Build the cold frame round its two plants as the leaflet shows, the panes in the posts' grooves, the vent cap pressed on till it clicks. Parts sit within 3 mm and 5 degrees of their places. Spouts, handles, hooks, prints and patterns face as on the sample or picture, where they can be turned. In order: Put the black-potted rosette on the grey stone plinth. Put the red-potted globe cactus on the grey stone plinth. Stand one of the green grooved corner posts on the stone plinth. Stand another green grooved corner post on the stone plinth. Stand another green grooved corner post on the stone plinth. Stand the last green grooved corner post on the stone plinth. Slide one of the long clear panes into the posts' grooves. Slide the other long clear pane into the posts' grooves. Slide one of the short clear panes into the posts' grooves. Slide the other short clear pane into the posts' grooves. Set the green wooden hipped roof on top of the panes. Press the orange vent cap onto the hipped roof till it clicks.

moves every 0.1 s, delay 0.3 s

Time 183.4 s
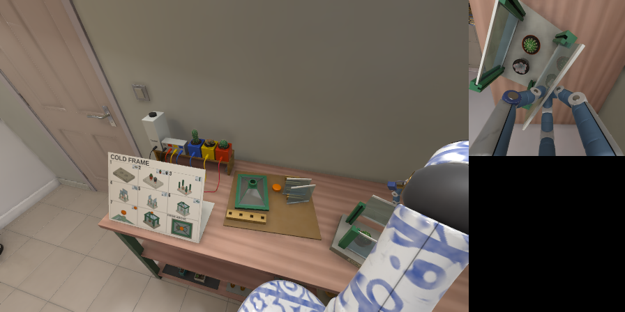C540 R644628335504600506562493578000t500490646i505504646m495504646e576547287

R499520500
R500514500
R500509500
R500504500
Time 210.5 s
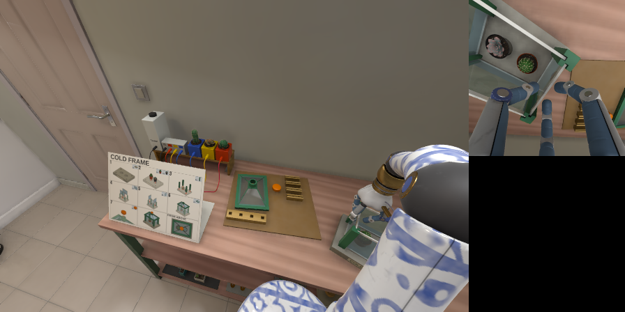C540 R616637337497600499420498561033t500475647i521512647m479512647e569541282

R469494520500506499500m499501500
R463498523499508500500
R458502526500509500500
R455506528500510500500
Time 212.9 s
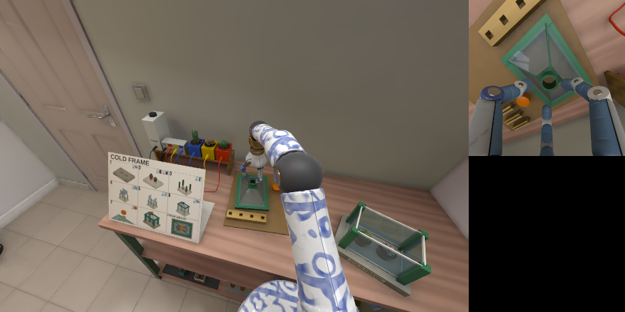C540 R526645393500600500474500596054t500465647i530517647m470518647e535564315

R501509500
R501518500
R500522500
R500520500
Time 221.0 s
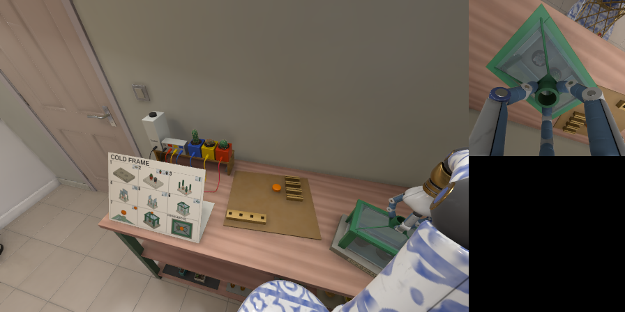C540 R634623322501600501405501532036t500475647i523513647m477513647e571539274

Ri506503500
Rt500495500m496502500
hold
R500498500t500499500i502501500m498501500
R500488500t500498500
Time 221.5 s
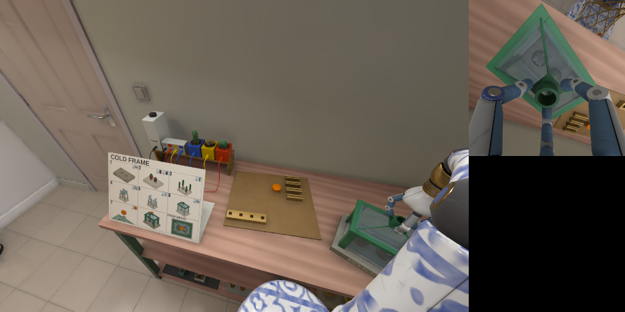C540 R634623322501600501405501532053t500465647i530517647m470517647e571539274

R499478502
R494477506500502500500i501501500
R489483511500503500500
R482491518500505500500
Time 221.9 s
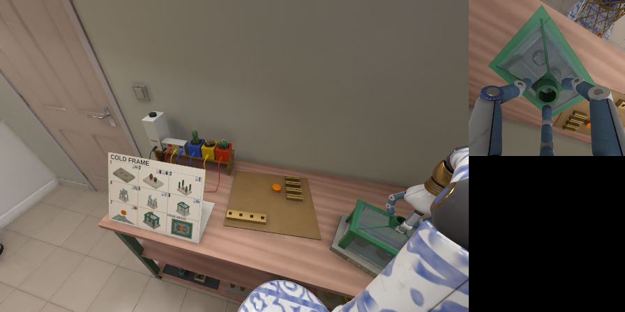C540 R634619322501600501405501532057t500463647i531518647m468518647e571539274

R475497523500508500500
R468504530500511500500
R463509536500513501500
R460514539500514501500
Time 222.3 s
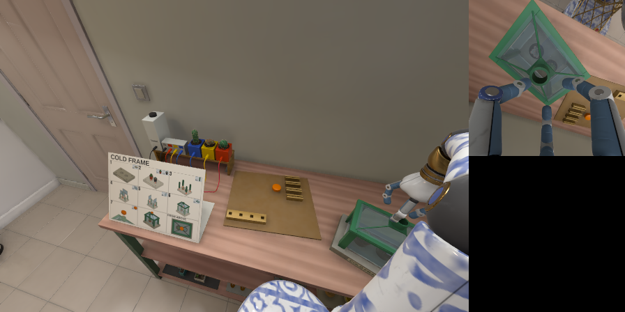C540 R628614328502600501407501538058t500463647i532518647m468518647e568538274

R459517539500514500500
R459518538501514500500
R459519538501515500500
R460520538501515500500
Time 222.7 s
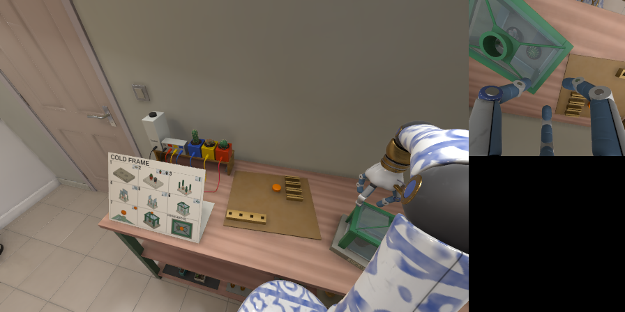C540 R611619344501600500418501557058t500463647i532518647m468518647e564539280

R460520539500515500500
R460520538500515501500e487514528
R460520538501515501500
R460521538501515500500
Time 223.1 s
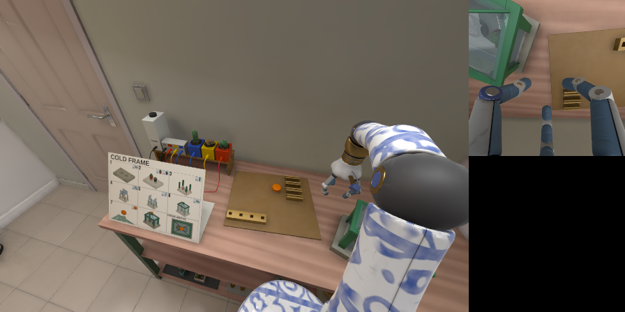C540 R594628361501600500431501573058t500463647i532519647m468518647e561543290

R461521538501515500500
R461523538501514500500
R462525536501514500500
R465527534501514500500
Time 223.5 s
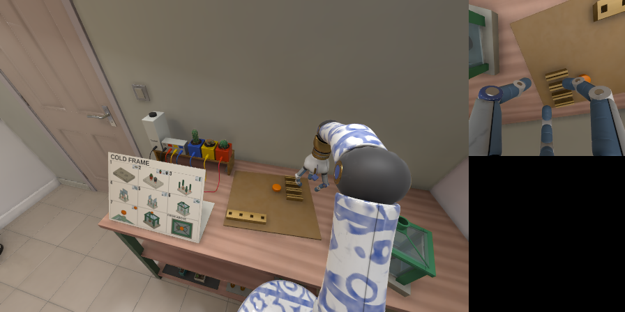C540 R577636377501600500449501586058t500463647i532519647m468518647e555551302

R470527530501513500500
R477527524501510500500
R483525517501507500500
R490521511
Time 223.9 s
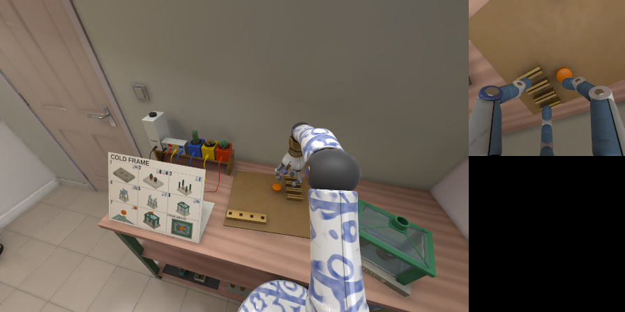C540 R563647391501600500467501594058t500463647i532519647m468518647e549562314

R496516505
R499508502
hold
hold
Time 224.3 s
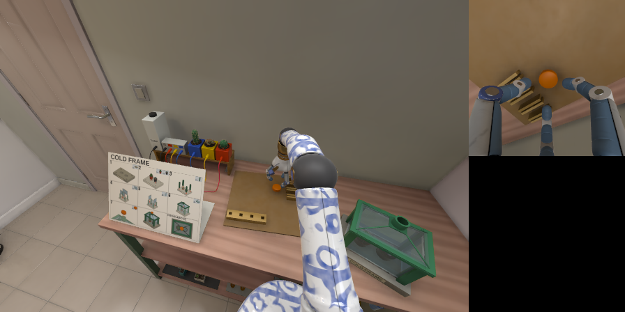C540 R558655396501600500473500596058t500463647i532519647m468518647e547568319

hold
hold
R500510500500501501500
R500520499
R500525499
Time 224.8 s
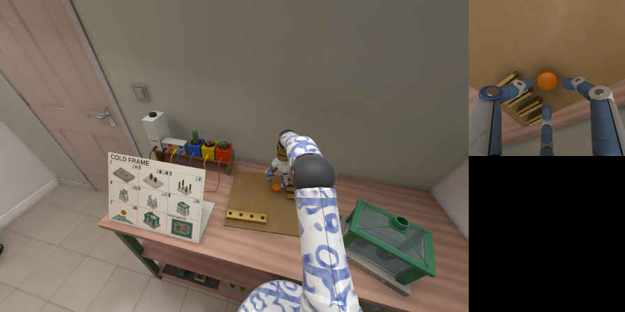C540 R558657397501600500473500596058t500463647i532519647m468518647e547569320

R500523500501500500500
R500518500
R501513500
R501507500
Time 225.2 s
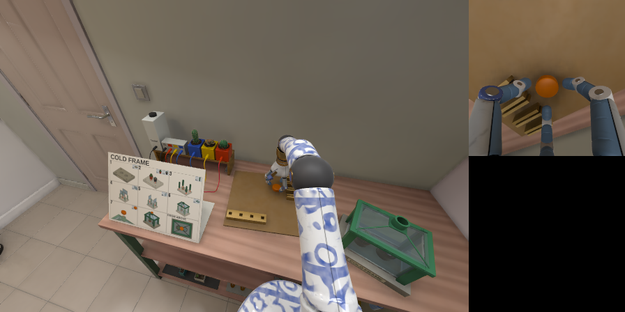C540 R557665396500600500474500596058t500463647i532519647m468518647e548572322

R500502500
hold
hold
Rt500504500i497498500m503498500
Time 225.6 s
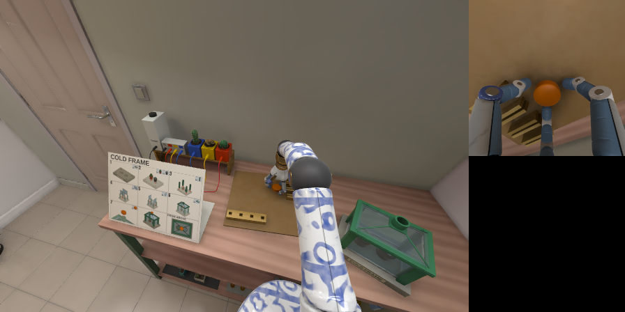C540 R558669397500600501474499596058t500463647i532519647m468518647e548574323

Rt500506500i495497500m505497500
Rt500506500
Rt500506500i495497500m505497500
Rt500506500i495497500m505497500
Rt500506500i495497500m505497500
Rt500506500i495497500m505497500
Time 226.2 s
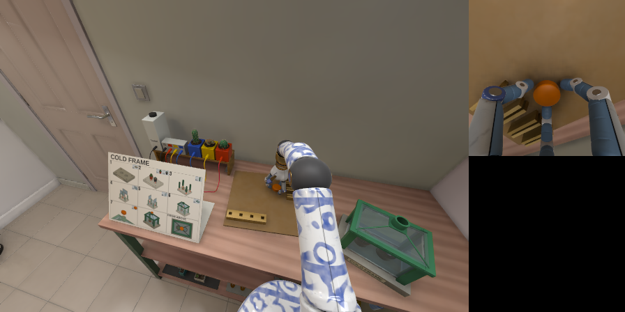C540 R558669397500600501474499596049t500468647i528516647m472516647e548574323

Rt500505498i494496498m506497498
Rt500514494i483490492m517490492
Rt500522489i473484484m527484484
R500498499t500524488i470483482m529483482
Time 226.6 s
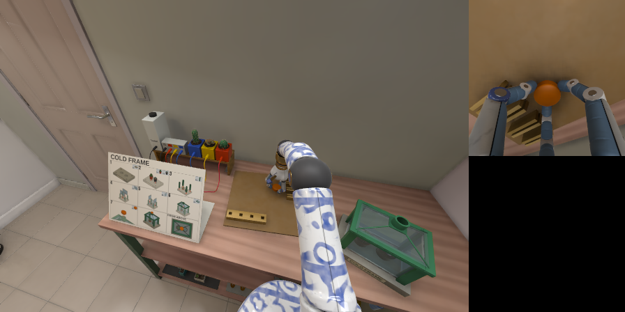C540 R558669397500600501474499596039t500473648i525514647m476514648e548574323

R502490498i471483482
R504481496i472483483
R510473491500499500500
R516469485
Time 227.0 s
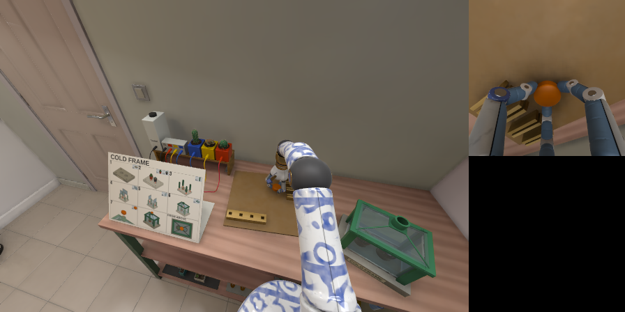C540 R558668396500600501474499596036t500475646i523514646m477513646e548573322

R523466478500499500500
R528466472499499500500
R533467469499498500500
R535468467
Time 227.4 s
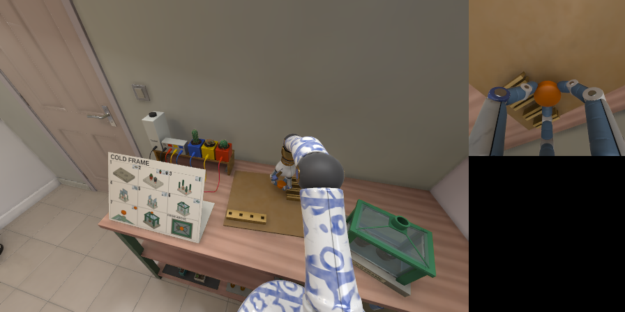C540 R564656390500600502473498596036t500475646i523514646m477514646e550563315

R536469465499498500500
R537470464
R538472464499499500500
R538473465499498500500
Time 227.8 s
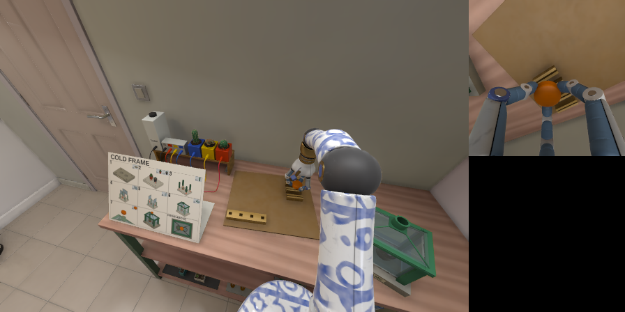C540 R576644379500600502471499596036t500475646i523514646m477514646e554554307

R538472464
R538472464499499500500
R538473464500499500500
R538473464499498500500
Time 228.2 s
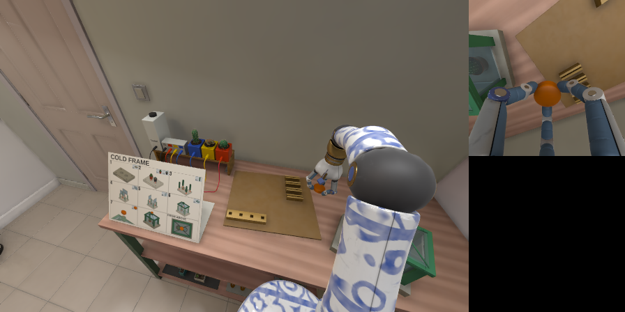C540 R594631362500600501468499595036t500475646i523514646m477514646e560544292

R538473465
R538474465499498500500
R538476463
R538478463500499500500
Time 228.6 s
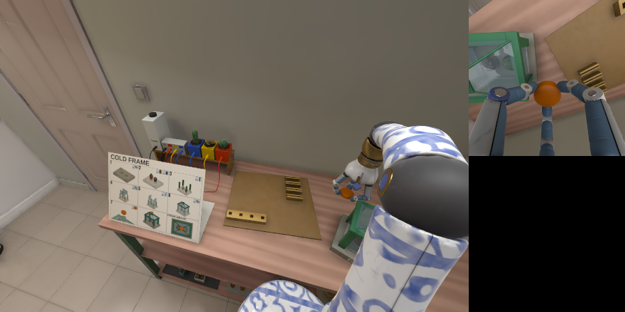C540 R609619346500600501466499594036t500475646i523514646m477514646e563540282

R536482465500499499500
R533488468
R526497474499499500500
R519504480
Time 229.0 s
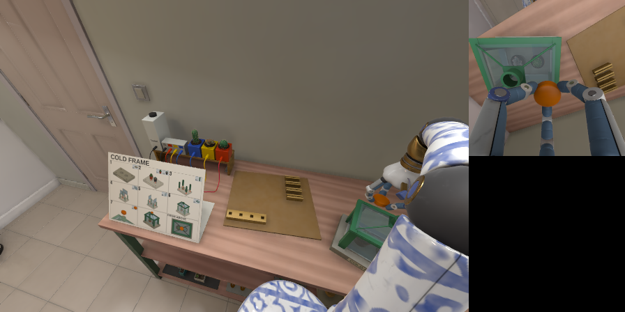C540 R625610331500600502464499593036t500475646i523514646m477514646e566538276

R511509488
R506511493
R502508498
hold
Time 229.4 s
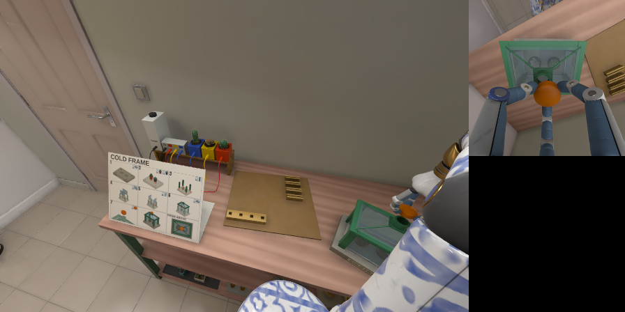C540 R633611322500600501463499593036t500475646i523514646m477514646e569538275

hold
hold
R500503499499500500500
R500507499499500501500e500502506
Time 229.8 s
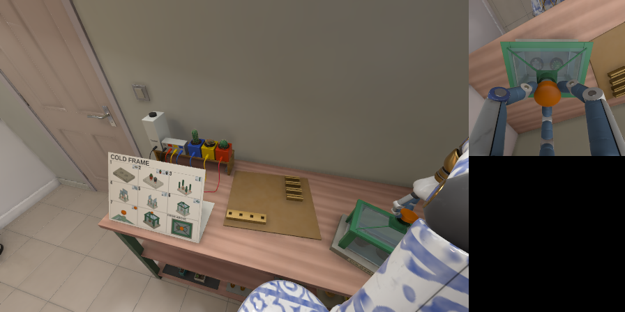C540 R634613322500600501463499593036t500475646i523514646m477514646e569539275

R501509500499500501500
R500509501
R500509499499500500500
R500509499
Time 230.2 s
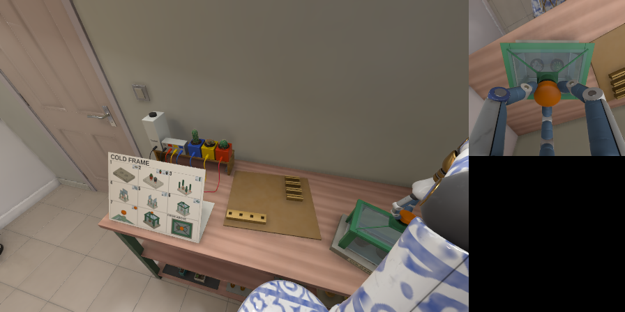C540 R634616322499600500463500593036t500475646i523514646m477514646e569539276

R500510500
R500510500
R500511500
R500514500
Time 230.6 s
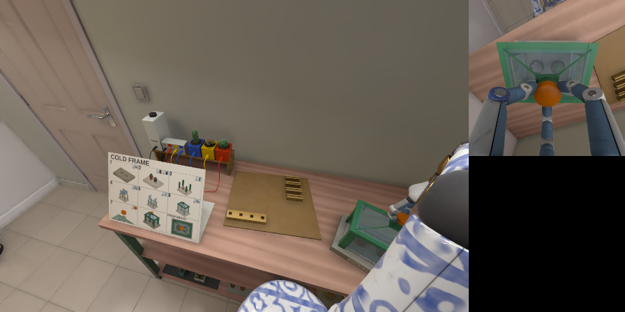C540 R634619321499600499463501593036t500475646i523514646m477513646e570540277

R500514500
hold
hold
R500508501t500512496i485491494m515491494
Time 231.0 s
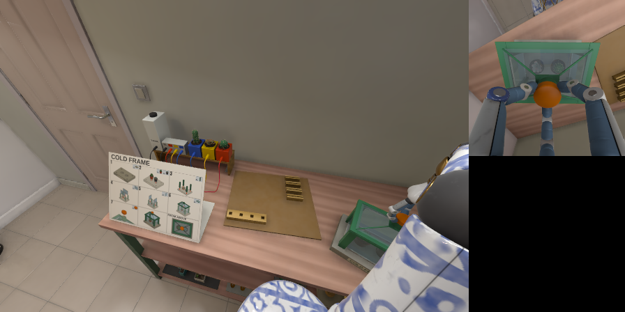C540 R635619322500600499463500593036t500475645i523514645m477513645e570540278

R500504501t500500501i499500500m501500500
R500503501t500499500i501500500m499500500
Rt500499499i501501500m499501500
Rt500498499i501501500m499501500
Rt500498500i501501500m498501500
Rt500492501i506504501m493504501
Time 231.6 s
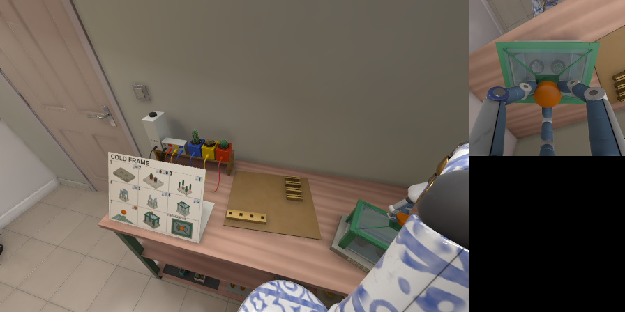C540 R634619322499600499463501593039t500473646i524514646m476514645e570540277

Rt500490501i508504501m492504501
Rt500492501i506503501m494503501
R500498500t500497500
R500488500t500495500i505503500m495503500
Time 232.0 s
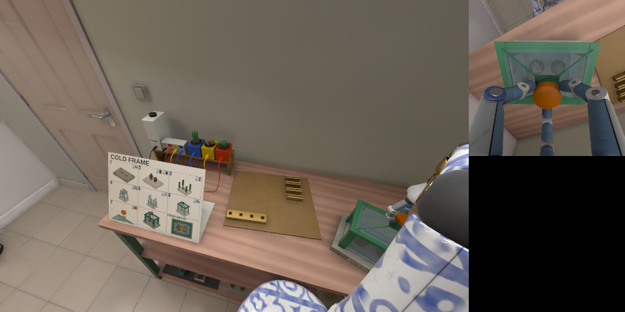C540 R634620322499600499463501593048t500468646i528517646m472516646e570540278

R500477500t500490500i510505500m490506500
R500472499t500486500i512507500m487507500
R500472499
R498474498i506503500
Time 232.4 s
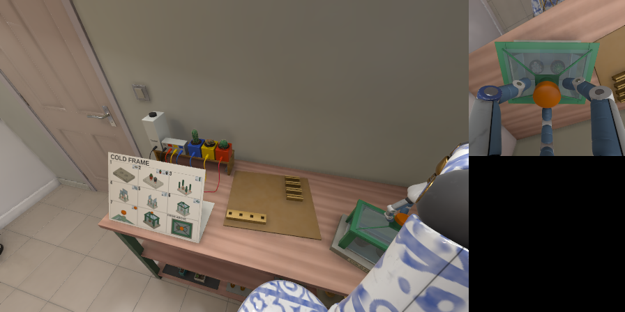C540 R634618322499600499463501593059t500462646i533519647m468519646e570540277

R496477497
R494481495501500500500
R493484494
R490485492
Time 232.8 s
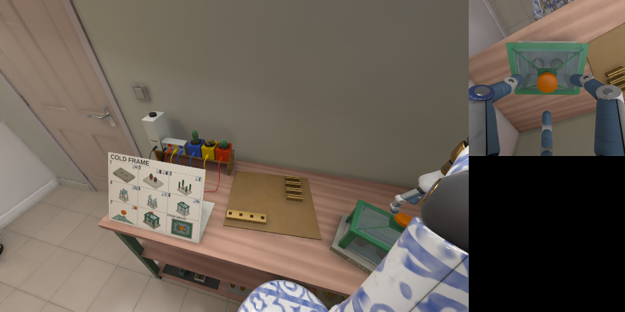C540 R633606321499600499463501593086t500448646i544525647m455525646e568538274

R488487490500500500500
R484488486
R481489483
R478489482501500500500
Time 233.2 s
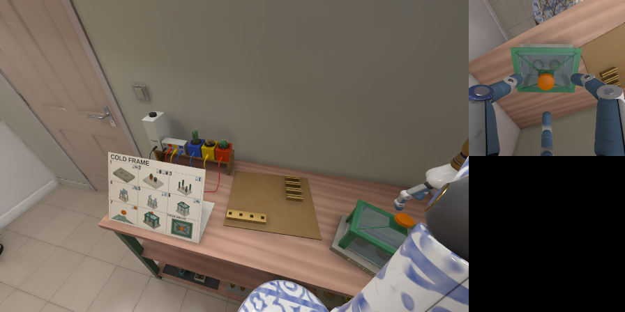C540 R630599318499600500463500593087t500448646i545526647m455526646e564536270

R477490481
R480491484500500500500
R486494488
R493497494
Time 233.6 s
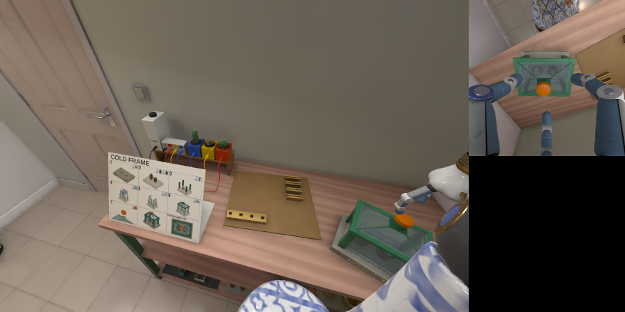C540 R622594311500600501463499593087t500448646i545526647m455526646e557533260

R498499498500500500500
hold
hold
hold
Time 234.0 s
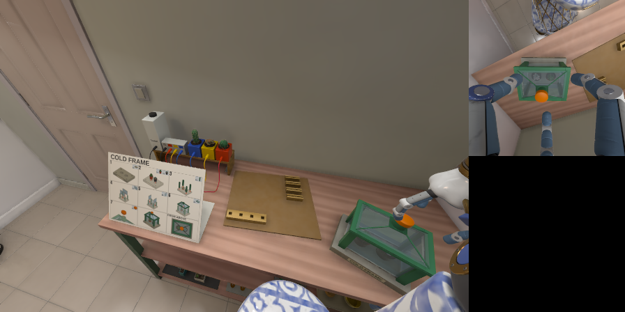C540 R617592307500600501463499593087t500448646i545526647m455526646e554532256

hold
hold
hold
hold
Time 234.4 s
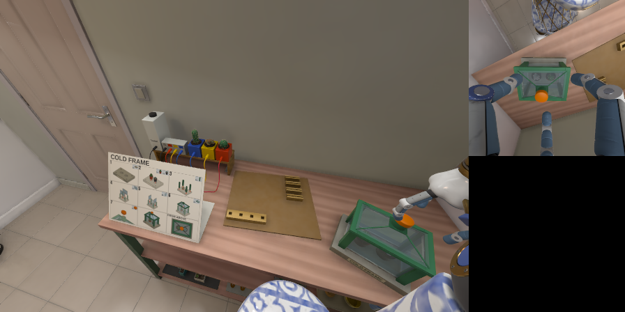C540 R617592307500600501463499593087t500448646i545526647m455526646e554532256

hold
hold
hold
hold
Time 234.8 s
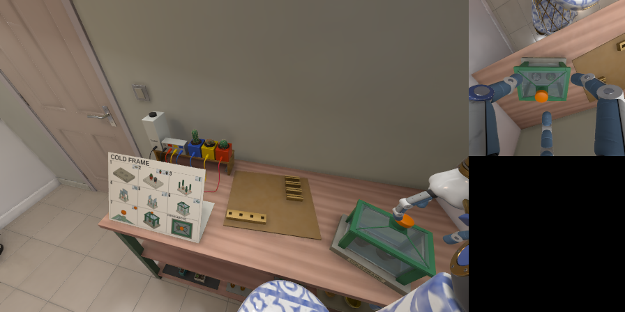C540 R617592307500600501463499593087t500448646i545526647m455526646e554532256

done
